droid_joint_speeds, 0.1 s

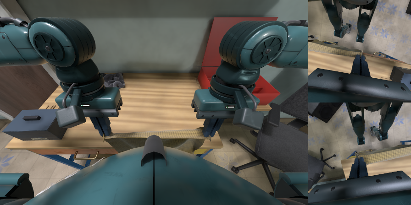R joints 104 47 -84 137 120 -94 91, 241 -147 1016, -20 -1 -98, -2 100 -1, 2. L joints 103 44 -83 136 119 -93 94, 244 131 1019, -20 0 -98, -1 100 0, 2. Torso joints 363. Base. Head 0 49. Camera 107 0 1288, 66 0 -75, 0 -100 0

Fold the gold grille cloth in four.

[-0.08, 0.02, -0.04, 0.02, -0.08, 0.07, -0.03, 0.98, -0.07, 0.01, -0.05, 0.03, -0.10, 0.04, 0.00, 1.00, 0.000, 0.000, 0.000, 0.00, 0.00, 0.00]
